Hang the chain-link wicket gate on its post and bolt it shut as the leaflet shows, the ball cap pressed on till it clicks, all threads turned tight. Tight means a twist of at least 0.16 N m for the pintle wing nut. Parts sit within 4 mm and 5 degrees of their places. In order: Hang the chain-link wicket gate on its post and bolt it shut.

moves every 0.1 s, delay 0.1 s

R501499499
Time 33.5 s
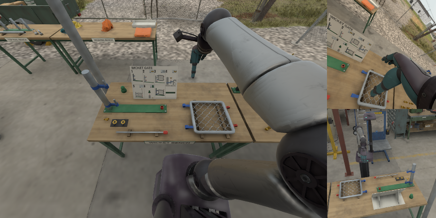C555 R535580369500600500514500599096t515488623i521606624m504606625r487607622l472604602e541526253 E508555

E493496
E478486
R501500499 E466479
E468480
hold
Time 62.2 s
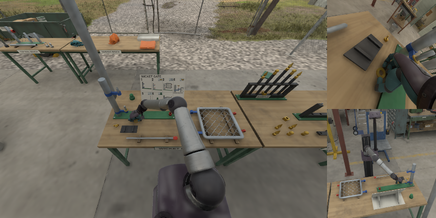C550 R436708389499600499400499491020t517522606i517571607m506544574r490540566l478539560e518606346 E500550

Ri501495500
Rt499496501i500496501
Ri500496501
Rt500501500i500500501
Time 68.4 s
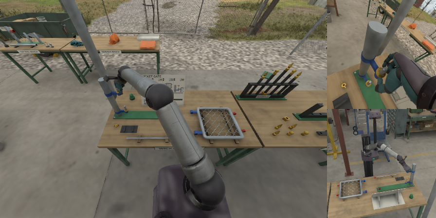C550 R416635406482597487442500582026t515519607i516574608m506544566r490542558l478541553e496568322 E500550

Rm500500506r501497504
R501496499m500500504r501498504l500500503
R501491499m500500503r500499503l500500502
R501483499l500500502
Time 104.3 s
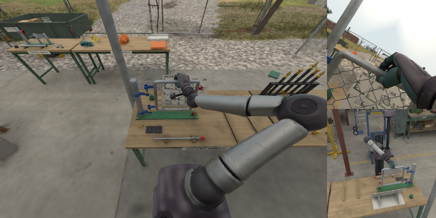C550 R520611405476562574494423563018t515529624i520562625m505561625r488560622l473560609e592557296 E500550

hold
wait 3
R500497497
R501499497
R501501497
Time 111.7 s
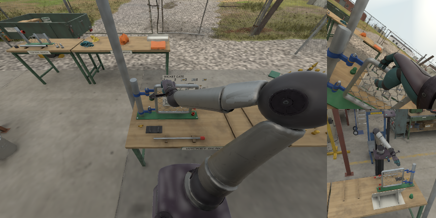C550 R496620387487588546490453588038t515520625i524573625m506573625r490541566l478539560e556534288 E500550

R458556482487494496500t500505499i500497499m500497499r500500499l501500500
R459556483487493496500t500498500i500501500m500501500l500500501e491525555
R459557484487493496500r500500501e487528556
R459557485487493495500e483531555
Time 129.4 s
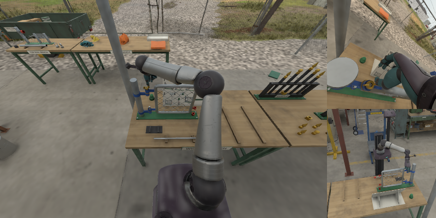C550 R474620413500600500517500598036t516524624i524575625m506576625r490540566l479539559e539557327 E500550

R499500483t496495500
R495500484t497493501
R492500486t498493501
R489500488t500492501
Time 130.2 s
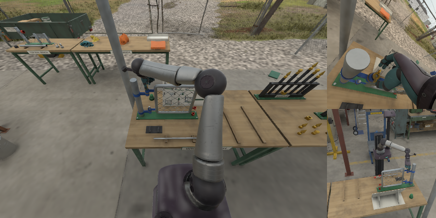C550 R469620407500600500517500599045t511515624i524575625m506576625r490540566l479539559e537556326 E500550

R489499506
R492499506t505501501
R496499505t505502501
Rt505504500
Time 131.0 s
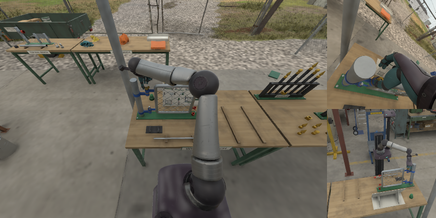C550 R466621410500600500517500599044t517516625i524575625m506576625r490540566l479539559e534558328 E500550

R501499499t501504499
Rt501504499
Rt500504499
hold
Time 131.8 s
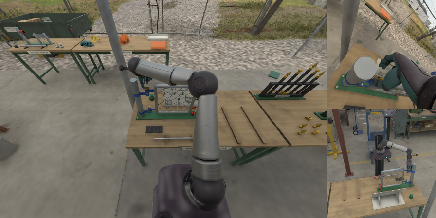C550 R465621411500600500517500599042t516518624i524575625m506576625r490540566l479539559e533559328 E500550

R503499512
R506499513
R509499512t500504499
R512499509
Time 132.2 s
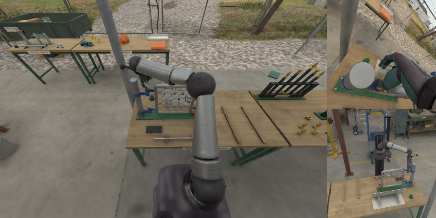C550 R466621415500600500517500599042t516518625i524575625m506576625r490540566l479539559e533561330 E500550

R514499506
R515499503
R516499499t498503500
R516499496t497502500
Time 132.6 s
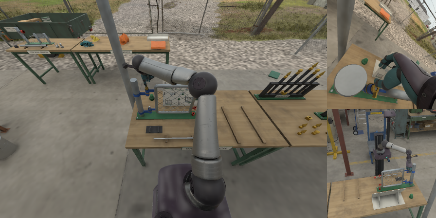C550 R470621416500600500517500598040t517520624i524575625m506576625r490540566l479539559e535561330 E500550

R515499492
R513500489t496500500
R509500486t495498500
R506500484t495497500
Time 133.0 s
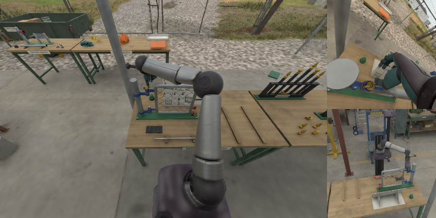C550 R474621414500600500517500598037t516523624i524575625m506576625r490540566l479539559e539558327 E500550

R502500483t496495500
R499500483t497494500
R495499485t499493501
R492499487t500493501
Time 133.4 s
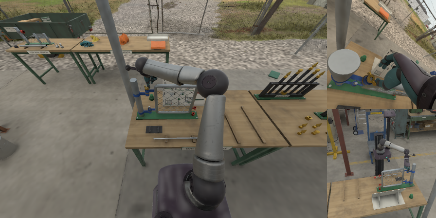C550 R474621409500600500517500598039t512521624i524575625m506576625r490540566l479539559e540556325 E500550

R489499490t501494501
R487499493t502495500
R486499496t503496500
R486500500t504497500
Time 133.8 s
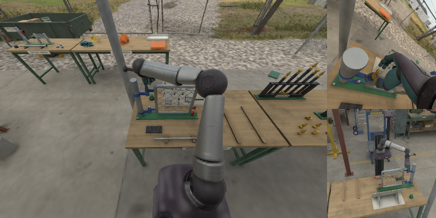C550 R470621407500600500517500599044t512516624i524575625m506576625r490540566l479539559e538556325 E500550

R487500504
R489500507t504500500
R492499510t504501500
R495499512t505503500
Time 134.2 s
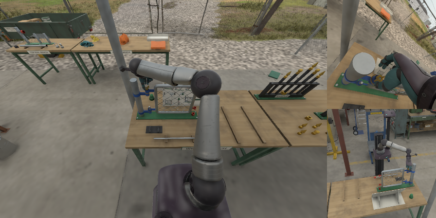C550 R466621409500600500517500599047t513514624i524575625m506576625r490540566l479539559e534558328 E500550

R498499513
R502499514t504505500
R505499513t503506500
R509499512t501507500
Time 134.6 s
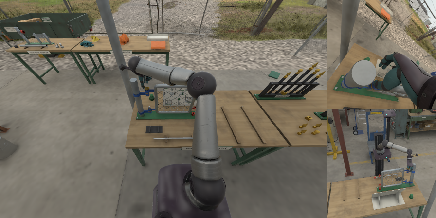C550 R466621414500600500517500599046t517515625i524575625m506576625r490540566l479539560e533561330 E500550

R512499509
R514499506t499506500
R515499503
R516499500t498505500
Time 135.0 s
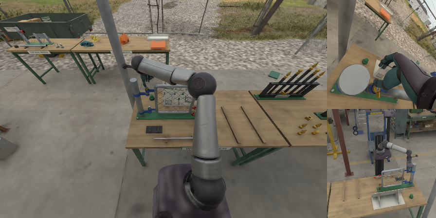C550 R469621416500600500517500599042t518518625i524575625m506576625r490540566l479539559e534561330 E500550

R516499496t497504499
R515499492t496503499
R513499489t495501499
R510500486t494499500
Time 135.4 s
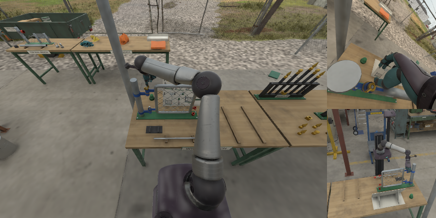C550 R473621415500600500517500598037t518523624i524575625m506576625r490540566l479539559e537560329 E500550

R506500485t494497500
R503500484t495495500
R499500484t496494501
R495500484t498493501
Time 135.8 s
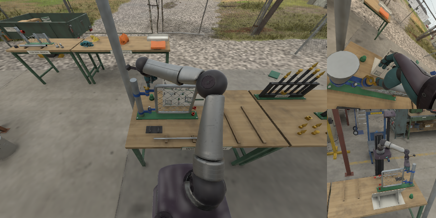C550 R474621411500600500517500598037t513523624i524575625m506576625r490540566l479539559e540556326 E500550

R492500486t499492501
R489500489t501493500
R487499493t502494500
R486499496t503495500
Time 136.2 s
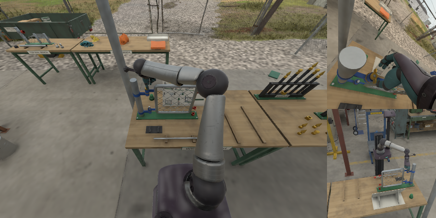C550 R471621407500600500517500599043t511517624i524575625m506576625r490540566l479539559e538556325 E500550

R488499499t504497500
R491499500t505498501
R495499500500496500500t505500501
R499500499500491500500
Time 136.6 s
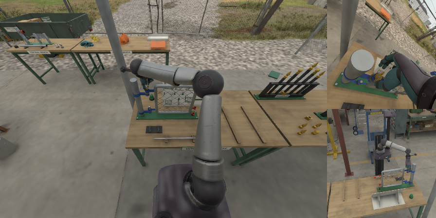C550 R468621407500600500516500599047t514514625i524575625m506576625r490540566l479539559e536557326 E500550

R502500498500482501500t504503500
R503501496500476501500
R503501495500471501500t502504500
R504502494501469500500t500503500
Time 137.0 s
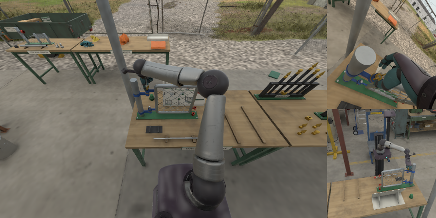C550 R468622407500600500494500600044t517517625i524575625m506576625r490540566l479539559e543557326 E500550

R504502494501467500500t498502500
R504502494501467500500
R503501495500471501500
R502501496500477501500
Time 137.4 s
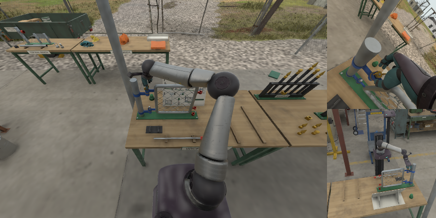C550 R468623405500600500460500592042t515518625i524575625m506576625r490540566l479539559e553561328 E500550

R502500497500485501500
R502500498500492500500
hold
hold
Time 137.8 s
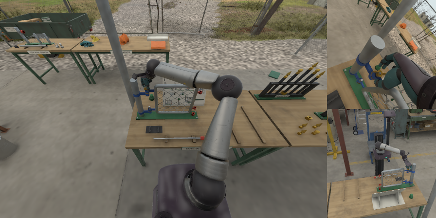C550 R469623405500600500448500585042t515518625i524575625m506576625r490540566l479539559e557564329 E500550

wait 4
R501499498
hold
hold
hold
Rt500504500i500497500m500497500
Rt500505500i500495500m500495500
Rt500506500i500495500m500495500
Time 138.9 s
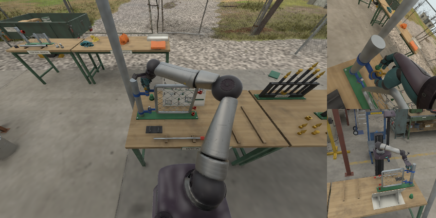C550 R469623405500600500448500585036t515521625i524573625m506573625r490540566l479539559e557564329 E500550

Rt500505500i500495500m500495500
Rt500505500i500495500m500495500
Rt500505499i500495500m500495500
Rt499506499i500495500m500495500
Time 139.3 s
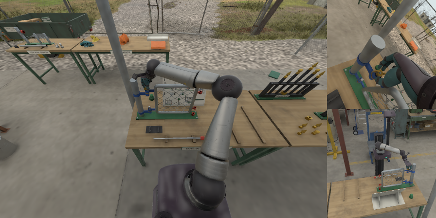C550 R469623405500600500448500585024t516528625i524566625m506566625r490540566l479539559e557564329 E500550

Ri500495500m500495500
Rt500503500i500495500m500495500
Rt500498500i500495500m500498500
Rt500499500i500499500
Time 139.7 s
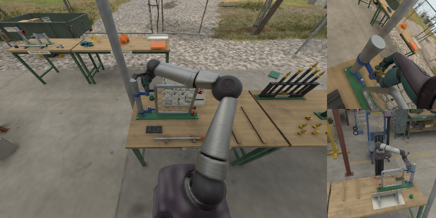C550 R469623405500600500448500585018t515529624i524561626m506562626r490540566l479539559e557564329 E500550

Rt501513496i499495498m500494497r500500499l500500499
Rt503529489i498487494m499486493r500500497l501500498
Rt505539481i497480491m499480490l501500497
R501499499r500500497
R501499499500504500500r500500497l501500497e495494497
R500499499500509500500r500500497
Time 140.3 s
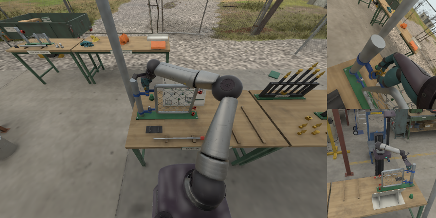C550 R469623405500600500448500586012t516533624i526558624m508561625r490540563l479539556e556564329 E500550

R500499499500517500500m497481490r500500497l500500498
R500499499500525500500r500500497l500500498
R500498499500530500500
R501498500501533500500r500501498l500501498
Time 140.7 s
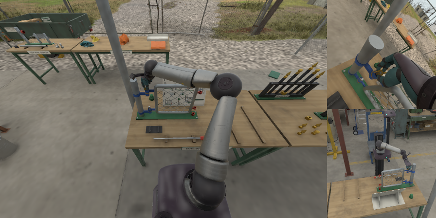C550 R469624405500600500465500594010t514533623i526557624m503560624r490540559l479539553e550558326 E500550

R502498500501533500500t507535483i494484493m503483491
R502498500501533500500r499501498
R502498500500533500500t509537481m500481490r499501499l500501499
R501498499500533500500i496481491m496481490
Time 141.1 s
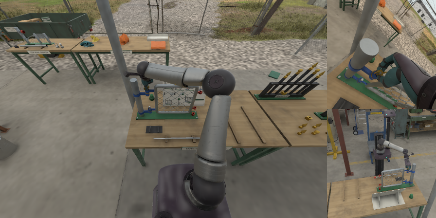C550 R469623405500600500500500600012t512532623i524559625m509561625r490541557l479540552e541555325 E500550

R502499499500531500500r500502499l500501499
R504499499500528500500
R505498498500525500500
R505498498500522499500
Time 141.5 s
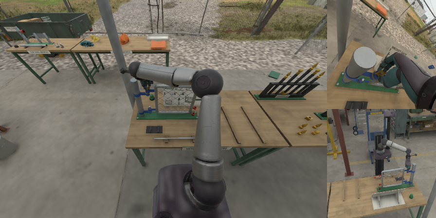C550 R468623405499600500528500596011t510533623i521558624m500560625r490542556l478541551e535555325 E500550

R505498497500521499500
R505498497500520499500t515537481i499484493m504479489l500501500
R506498497500518499500
R505498497500514500500
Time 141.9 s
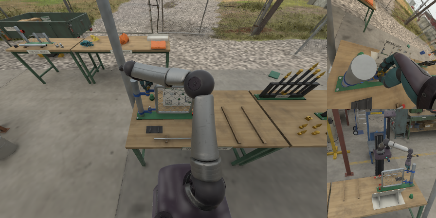C550 R469623404500600501551500586011t508533623i523557624m508562625r490543556l478542551e528557326 E500550

R503499498499509500500t516537481i496483492m495479489
Rt515536482m494480490
hold
Rt516538480i498480491m494479488
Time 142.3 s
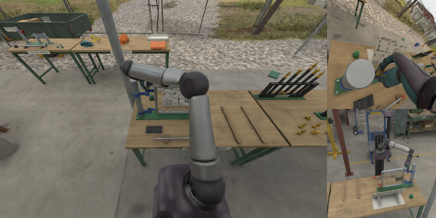C550 R469623405500600500559500580013t510533623i522559625m511561625r490543556l478542551e525559327 E500550

hold
Rt517538480m496478488
Rt519538480i495487494m499477488
Rt521538479i495490495
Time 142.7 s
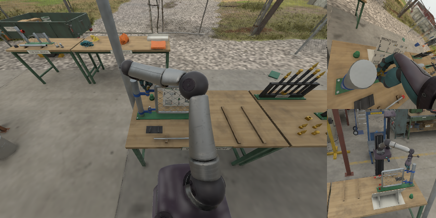C550 R469623405500600500559500581009t508534623i526552622m505563625r490543556l478542551e526558326 E500550

Rt514524491i497493497m499486494
Rt501504499i500497499m498497499
Rt499498500i501499499m498501500
R504499498t499496500i500502499m498503500
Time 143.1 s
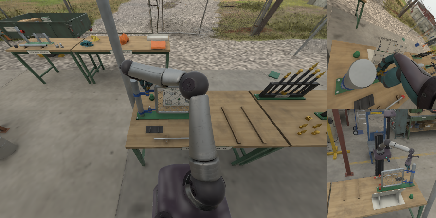C550 R469623405499600500559500581011t507533623i526554623m507564626r490543556l478542551e525558327 E500550

Rt502492500i501508500m499507499r500499501l500499501
Rt505482501i501520502m499516499r500497503l501497503
Rt506486501i498524501m500517498r500498506l501497504
Rt505492501i496516501m500508500l501499505
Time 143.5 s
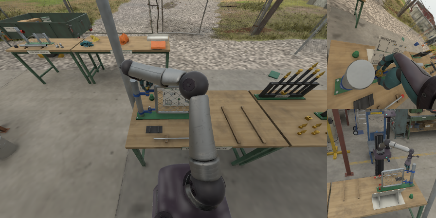C550 R469623405500600500560500580038t511520624i528569624m505577625r490541558l478540553e525559327 E500550

Rt503499500i497504500m501498500r500500503
Ri498498501m501495501r500500502l501499503
R501498499m501496500r500500502l500500502
R500494499r500500502l500500502
